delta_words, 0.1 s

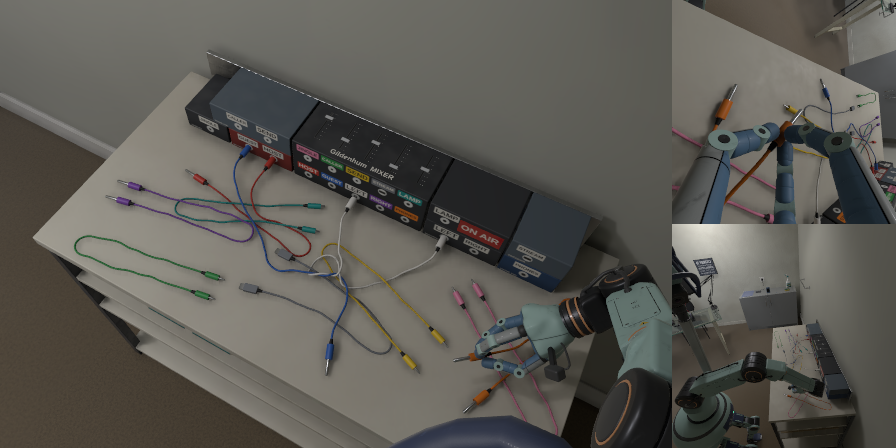R 265 945 316, -74 66 -13, -48 -37 80, 10, tips 0 -14 146, 8 5 144, -12 8 147. Base. Camera 1046, 1 86 52, 100 -2 0

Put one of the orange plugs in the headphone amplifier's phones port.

R right 5 away 7 cw 9 close 10t500503498i500500500m502497499 B500500500
